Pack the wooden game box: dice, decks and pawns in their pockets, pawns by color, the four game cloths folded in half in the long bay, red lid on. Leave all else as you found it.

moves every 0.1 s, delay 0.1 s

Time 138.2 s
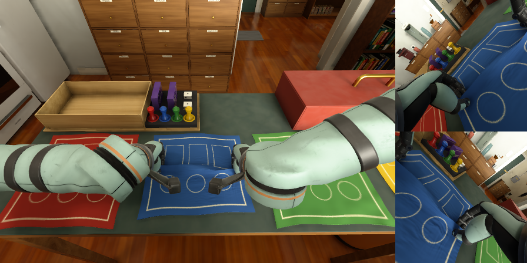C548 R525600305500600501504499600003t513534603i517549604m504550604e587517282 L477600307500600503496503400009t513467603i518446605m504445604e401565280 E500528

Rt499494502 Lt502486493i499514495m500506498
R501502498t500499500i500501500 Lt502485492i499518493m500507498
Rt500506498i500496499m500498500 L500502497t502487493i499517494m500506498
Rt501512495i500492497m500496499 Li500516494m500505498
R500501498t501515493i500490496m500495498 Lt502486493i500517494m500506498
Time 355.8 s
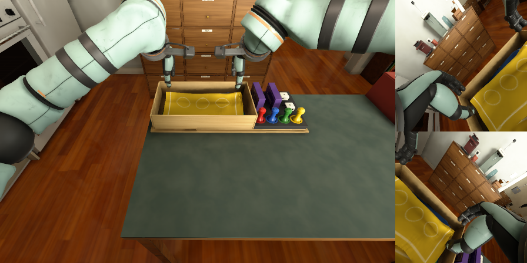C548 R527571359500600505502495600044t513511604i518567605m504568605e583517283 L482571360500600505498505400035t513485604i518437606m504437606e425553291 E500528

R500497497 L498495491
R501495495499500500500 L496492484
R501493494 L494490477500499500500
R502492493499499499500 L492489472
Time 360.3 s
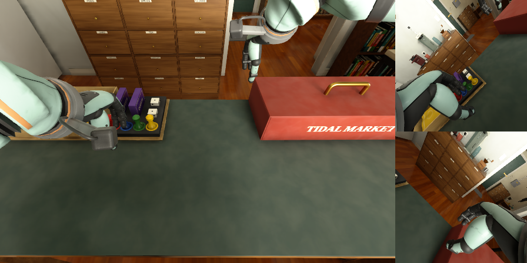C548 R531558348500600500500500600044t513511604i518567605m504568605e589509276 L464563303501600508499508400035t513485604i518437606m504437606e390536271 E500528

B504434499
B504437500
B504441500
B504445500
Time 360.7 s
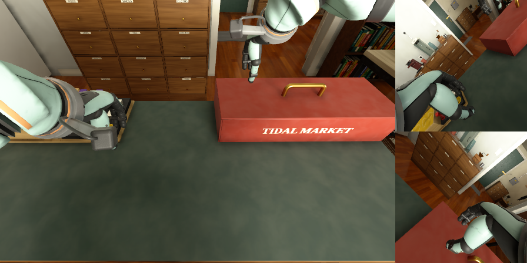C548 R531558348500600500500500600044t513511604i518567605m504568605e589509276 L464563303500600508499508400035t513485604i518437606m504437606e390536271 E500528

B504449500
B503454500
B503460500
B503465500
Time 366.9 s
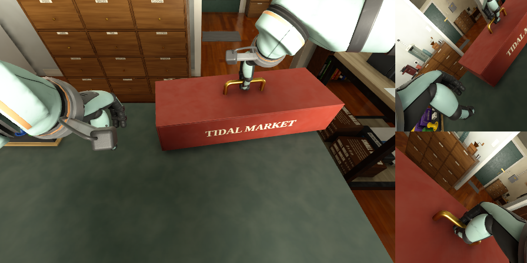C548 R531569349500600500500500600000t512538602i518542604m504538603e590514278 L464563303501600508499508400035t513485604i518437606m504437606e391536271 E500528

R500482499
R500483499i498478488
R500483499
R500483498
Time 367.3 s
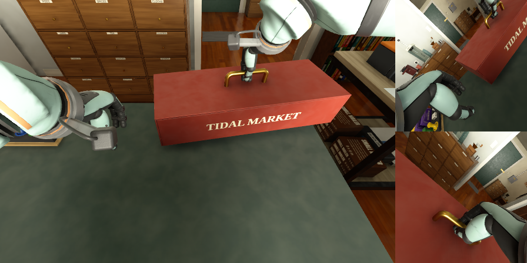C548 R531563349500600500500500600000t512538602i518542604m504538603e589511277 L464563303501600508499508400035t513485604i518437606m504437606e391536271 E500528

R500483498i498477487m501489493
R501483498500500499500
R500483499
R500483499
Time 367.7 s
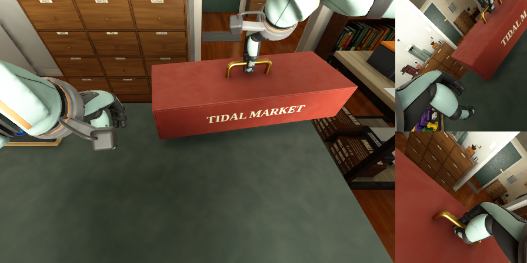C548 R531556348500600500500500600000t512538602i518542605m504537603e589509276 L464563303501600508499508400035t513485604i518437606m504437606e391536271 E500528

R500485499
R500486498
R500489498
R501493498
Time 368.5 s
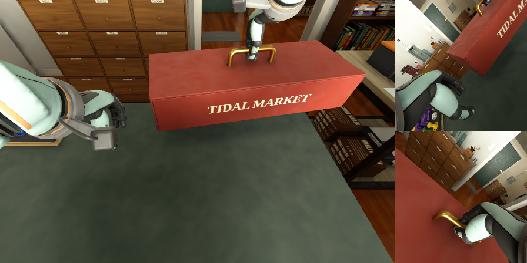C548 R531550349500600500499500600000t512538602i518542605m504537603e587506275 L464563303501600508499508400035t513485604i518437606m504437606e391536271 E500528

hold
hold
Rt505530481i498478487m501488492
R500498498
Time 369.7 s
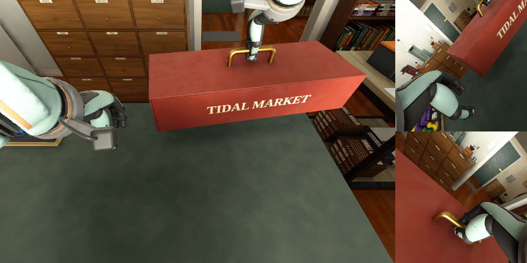C548 R531550348500600500501500600000t512538602i518541605m504537603e587506275 L464563303501600508499508400035t513485604i518437606m504437606e391536271 E500528

R500497498500504500500t506530480i498479488
R500497498500504500500
R500497498500504500500
R500497497500504500500
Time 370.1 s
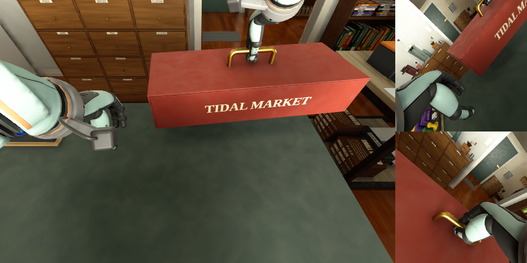C548 R531550348500600499507500600000t512538602i518541605m504537603e586506275 L464563303501600508499508400035t513485604i518437606m504437606e391536271 E500528

R500497497500504500500
R500497498500504500500
R500497498500504500500
R500497498500504500500
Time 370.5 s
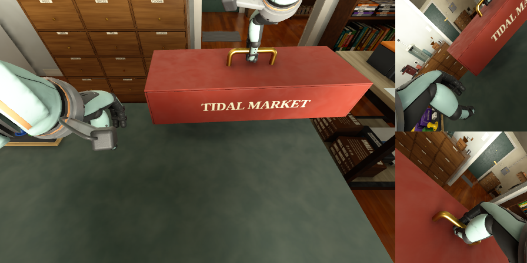C548 R531550348500600499513501599000t512538602i518541605m504537603e585505275 L464563303501600508499508400035t513485604i518437606m504437606e391536271 E500528

R500497498500503500500
R501497498500502500500
hold
R500497498i498480489m501487491
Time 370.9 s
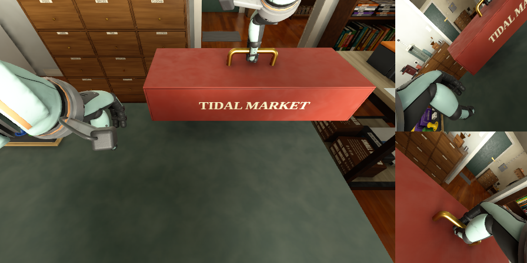C548 R531550348500600499517501598000t512538602i518541605m504537603e584504275 L464563303501600508499508400035t513485604i518437606m504437606e391536271 E500528

hold
hold
hold
B500501500
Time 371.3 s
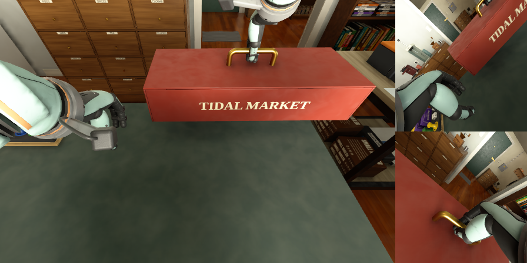C548 R531550348500600499517501599000t512538602i518542605m504537603e584504275 L464563303501600508499508400035t513485604i518437606m504437606e391536271 E500528

B500506500
B500512500
B500518500
B500524500
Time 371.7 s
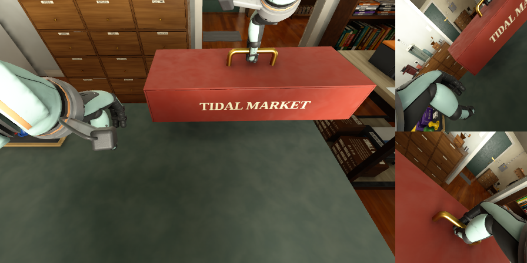C548 R530550348500600499517501599000t512538602i518542605m504537603e584504275 L464563303500600508499508400035t513485604i518437606m504437606e391536271 E500528

B500530500
B500536500
B500541500
B500546500
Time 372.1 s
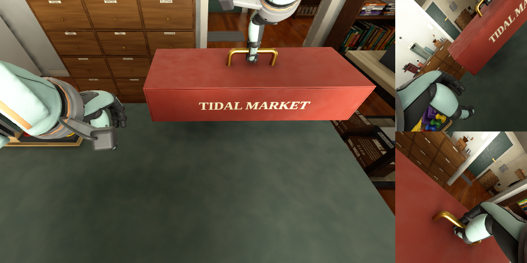C548 R530550348500600499517501599000t512538602i518542605m504537603e586504275 L464563303500600508499508400035t513485604i518437606m504437606e392536271 E500528

B500551500
B500555500
B500559500
B500562500
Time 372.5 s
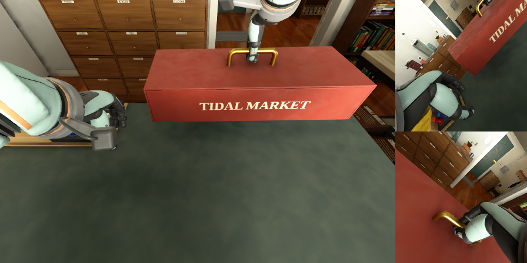C548 R531550348500600499517501599000t512538602i518542605m504537603e587504275 L464563303500600508499508400035t513485604i518437606m504437606e393536271 E500528

B499565500
B499568500
B500570500
Rt505531479i498480489m501487490 B500571501
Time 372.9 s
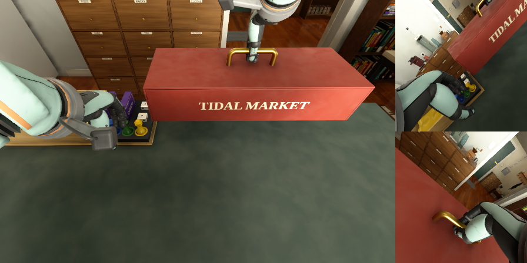C548 R531550347500600499517501599000t512538602i518542605m504537603e588504275 L464563303500600508499508400035t513485604i518437606m504437606e394536271 E500528

B500572501
B500573500
B500573500
B500572500
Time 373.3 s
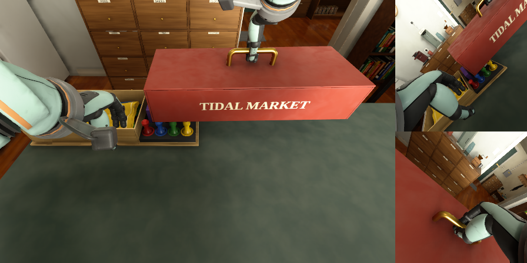C548 R531550348500600499517501599000t512538602i518542605m504537603e588504275 L464563303501600508499508400035t513485604i518437606m504437606e395536271 E500528

B500570500
B500569500
B499567500
B499564500
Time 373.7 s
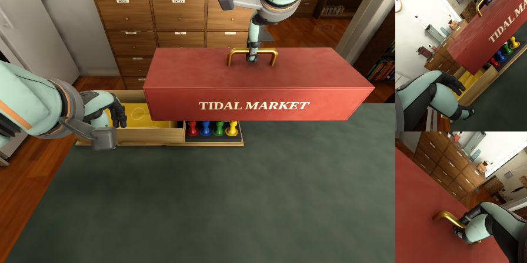C548 R531550348500600499517501599000t512538602i518542605m504537603e588504275 L464563303501600508499508400035t513485604i518437606m504437606e394536271 E500528

R501497498 B500560500
B500557500
B500553500
B500548500
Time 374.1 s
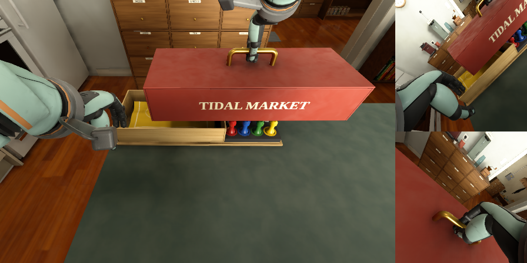C548 R531550348500600499517501599000t512538602i518542605m504537603e587504275 L464563303501600508499508400035t513485604i518437606m504437606e394536271 E500528

B500543500
B500538500
Ri498481490m501486489 B500533500
B500527500
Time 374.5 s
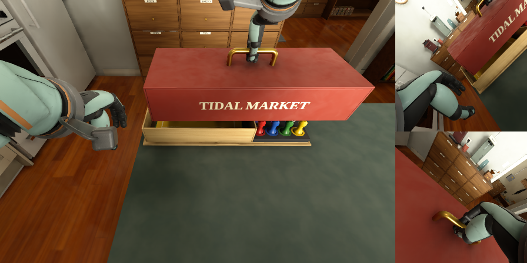C548 R531550348500600499517501599000t512538602i518542605m504537603e587504275 L465563303501600508499508400035t513485604i518437606m504437606e393536271 E500528

B500521500
B500515500
B500509500
hold
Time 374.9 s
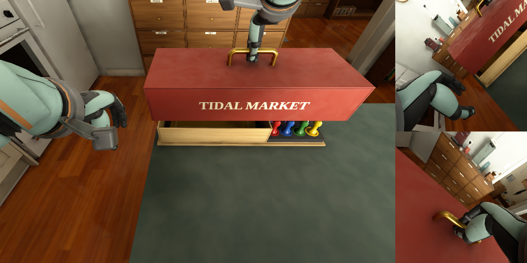C548 R531550348500600499517501599000t512538602i518542605m504537603e586504275 L465563303501600508499508400035t513485604i518437606m504437606e392536271 E500528

hold
R502498498
R500499499
R499501499
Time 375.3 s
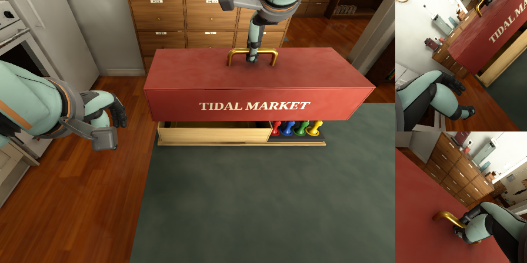C548 R531550347500600499517501599000t512538602i518542605m504537603e584504275 L464563303501600508499508400035t513485604i518437606m504437606e390536271 E500528

R500503499
R501505499
R502506499
R502506499
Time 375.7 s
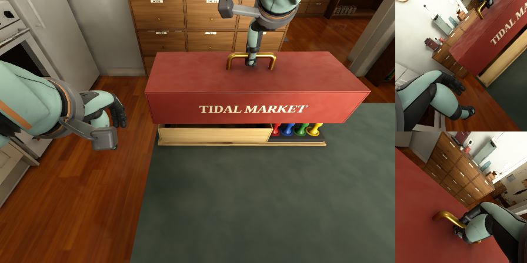C548 R531553348500600499517501599000t512538602i518542605m504537603e585505276 L464563303501600508499508400035t513485604i518437606m504437606e391536271 E500528

R501506498
R500505498
R501504499
R501502499
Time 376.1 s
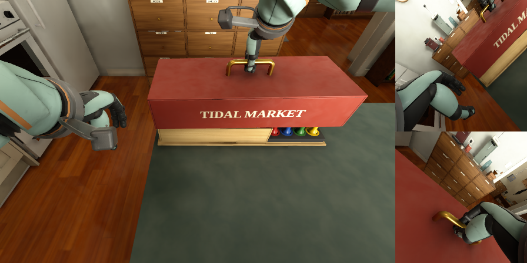C548 R531557348500600499517501599000t512538602i518542605m504537603e585507276 L464563303501600508499508400035t513485604i518437606m504437606e391536271 E500528

R501500499
hold
hold
hold
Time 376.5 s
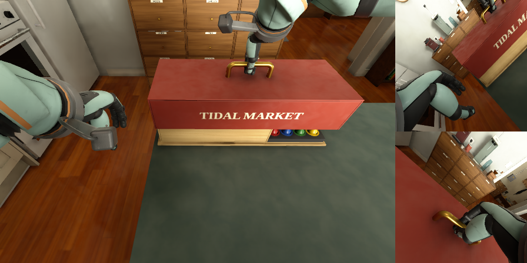C548 R531558348500600499517501599000t512538602i518542605m504537603e585508277 L464563303501600508499508400035t513485604i518437606m504437606e391536271 E500528

hold
hold
R499497499
hold
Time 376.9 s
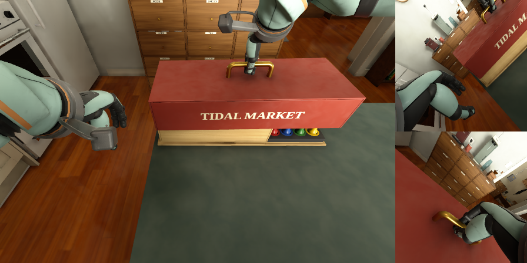C548 R531558348500600499517501599000t512538602i518542605m504537603e585508277 L464563303501600508499508400035t513485604i518437606m504437606e391536271 E500528

hold
hold
hold
R499497498
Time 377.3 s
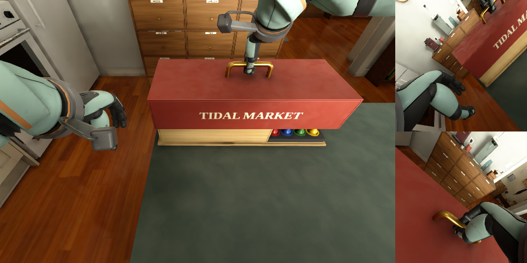C548 R531558348500600499517501599000t512538602i518542605m504537603e585508277 L464563303501600508499508400035t513485604i518437606m504437606e391536271 E500528

R498497497500501500500
Ri498481490m501485488
R500498498
R501499499
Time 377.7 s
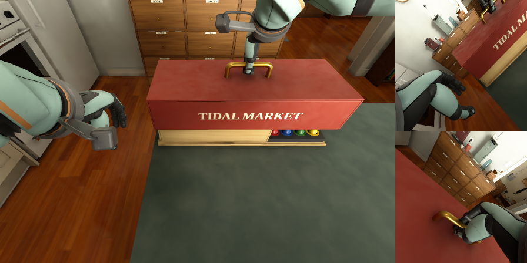C548 R530558348500600499518501598000t512538602i518542605m504537603e585507277 L464563303501600508499508400035t513485604i518437606m504437606e391536271 E500528

R501500499
R500501499
R500502498
R500502498
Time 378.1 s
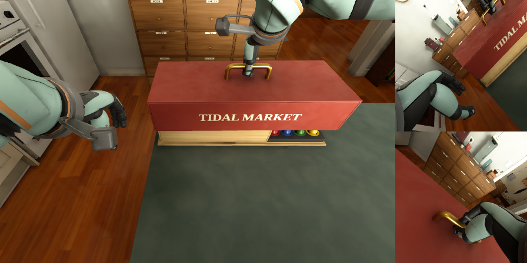C548 R530559348500600499518501598000t512538602i518542605m504537603e585508277 L464563303501600508499508400035t513485604i518437606m504437606e390536271 E500528

R500503498
R500503498
R501503499
R501502499
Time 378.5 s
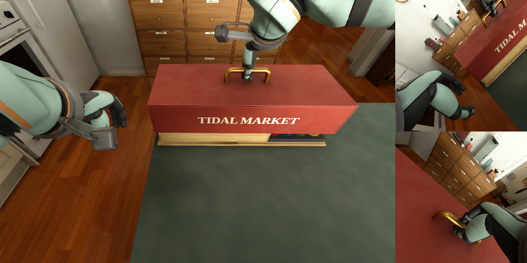C548 R530562348500600499518501598000t512538602i518542605m504537603e585509278 L464563303501600508499508400035t513485604i518437606m504437606e391536271 E500528

R500502499
R500503499
R500503498
R501503498
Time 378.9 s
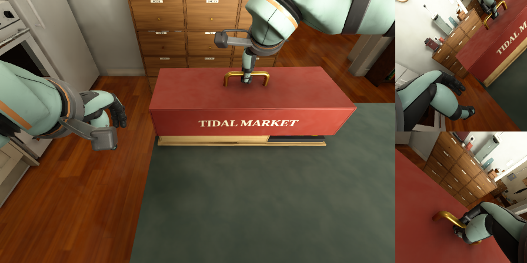C548 R530564348500600499518501598000t512538602i518542605m504537603e585510278 L464563303501600508499508400035t513485604i518437606m504437606e391536271 E500528

R501503498
R500503498
R500502499
R500500499
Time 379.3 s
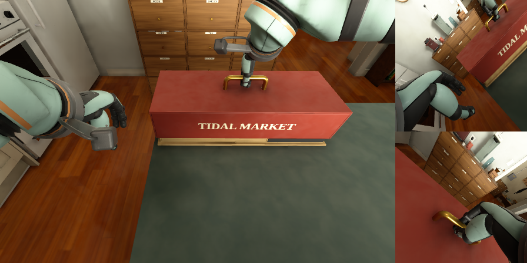C548 R530567348500600499518501598000t512538602i518542605m504537603e585511279 L464563303501600508499508400035t513485604i518437606m504437606e390536271 E500528

hold
hold
hold
hold
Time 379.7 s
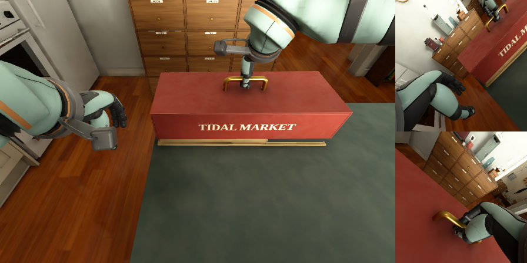C548 R530567348500600499518501598000t512538602i518542605m504537603e585511279 L464563303501600508499508400035t513485604i518437606m504437606e391536271 E500528

R501498499500499500500t505532478m501484487
hold
hold
R500499498
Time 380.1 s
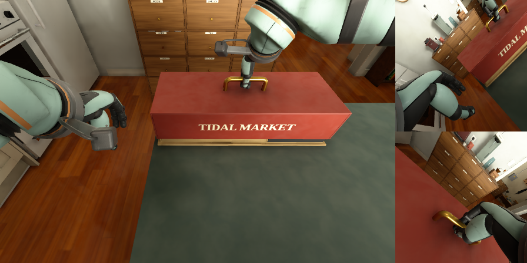C548 R531568348500600499517501599000t512538602i518542605m504537603e586511279 L464563303501600508499508400035t513485604i518437606m504437606e391536271 E500528

R500500498
R500501499
R500501499
R501502498
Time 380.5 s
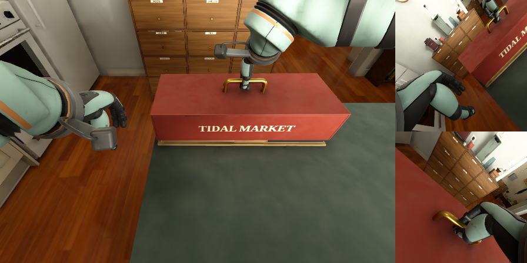C548 R530569348500600499517501599000t512538602i518542605m504537603e586512279 L464563303501600508499508400035t513485604i518437606m504437606e391536271 E500528

R501502498
R500502499
R500501499
R500501498
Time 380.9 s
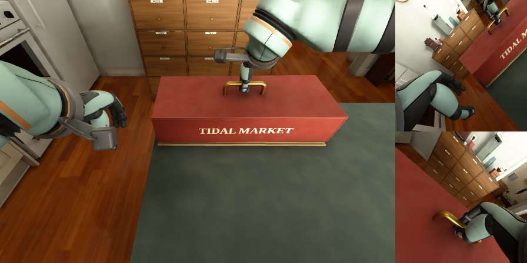C548 R530571348500600499517501599000t512538602i518542605m504537603e586513280 L464563303501600508499508400035t513485604i518437606m504437606e390536271 E500528

R500501498
R500500498
R500500499
R501500499
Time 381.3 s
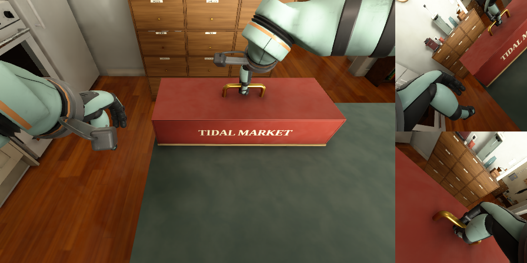C548 R530573348500600499517501598000t512538602i518542605m504537603e586514280 L464563303501600508499508400035t513485604i518437606m504437606e391536271 E500528

hold
R500499498
hold
R500499499
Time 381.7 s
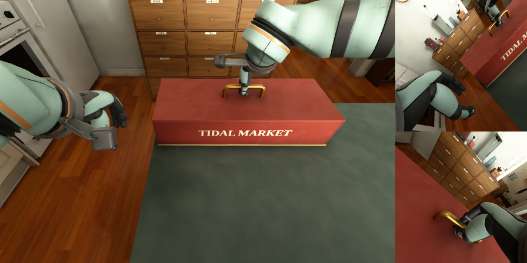C548 R530573348500600499517501599000t512539602i518542605m504537603e586514280 L464563303501600508499508400035t513485604i518437606m504437606e391536271 E500528

hold
Rm501484486
hold
R501500499t503526484i498484493m501486490
Rt501511495i499494497m500494496
Rt500499500i500500499m500501500
Rt500499500i500501499
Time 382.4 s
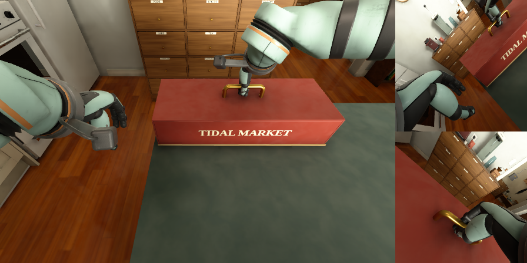C548 R531574348500600499517501599000t513538602i518543606m505538603e586514281 L464563303501600508499508400035t513485604i518437606m504437606e391536271 E500528

Rt499498500i500501500m499501500
Rt499498500i500502500m500503500
R500498498t499489501i500508500m500509500
Rt500483502i500513500m500519501
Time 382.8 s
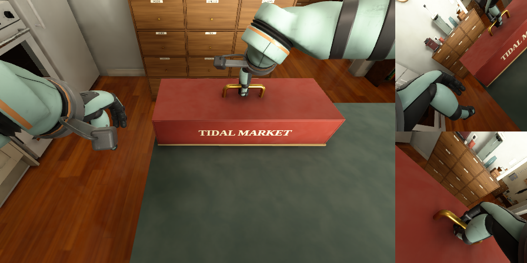C548 R531574348500600499517501599000t513536602i518546605m504540603e586514280 L464563303501600508499508400035t513485604i518437606m504437606e391536271 E500528

Rt500478502i500518500m500522502
Rt500479501i500518500m500521501
Rt500486501m500514501
Rt500493500
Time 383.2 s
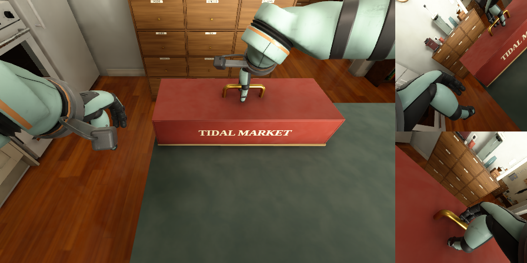C548 R531574348500600499517501599040t512513604i518566605m504565605e586514280 L464563303501600508499508400035t513485604i518437606m504437606e391536271 E500528

hold
hold
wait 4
R500495499
R500491499
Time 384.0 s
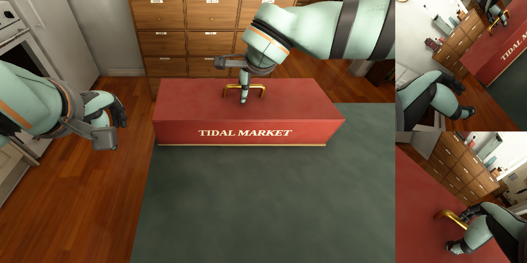C548 R531574348500600499517501599048t512509604i518569605m504569605e586514280 L464563303501600508499508400035t513485604i518437606m504437606e391536271 E500528

R501485499501500500500
R501480498
R500475498
R501472498t500498500i500502500m500502500
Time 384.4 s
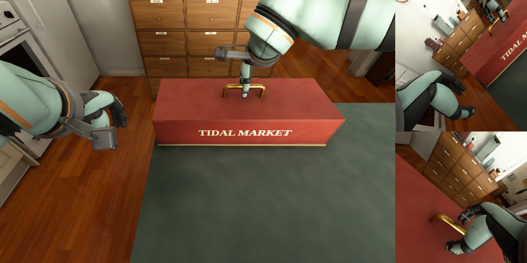C548 R531568348500600500517500599048t512509604i518569605m504569605e586512279 L464563303501600508499508400035t513485604i518437606m504437606e391536271 E500528

R502472494501500500500t500493500i500508500m500508500
R504475489t500487500i499513500m500513500
R507482482502499500500t500484500i499515500m500516500
R509489476t500487499i500512499m500513500
